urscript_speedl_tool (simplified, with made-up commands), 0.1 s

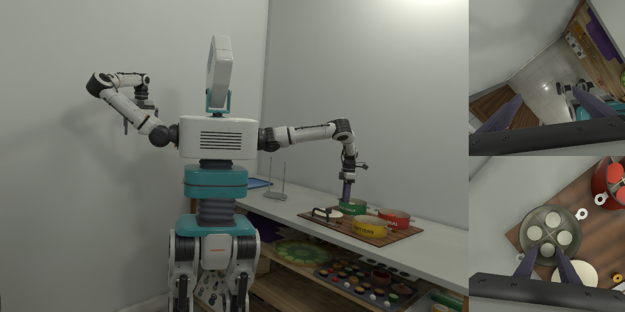R 611 473 1721, 0 100 0, -14 0 -99, 45. L -455 164 1676, 0 100 0, 98 0 19, 128. Base. Camera 527, 1 15 99, 100 -6 0

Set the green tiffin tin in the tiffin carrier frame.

right: speedl(in_tool([0.007, -0.005, -0.147, 0.00, 0.00, 0.08]), a=5)
right: rq_move(174)
left: speedl(in_tool([0.000, 0.000, 0.000, 0.00, 0.00, 0.00]), a=5)
left: rq_move(0)
set_base([0.000, 0.000, 0.00])
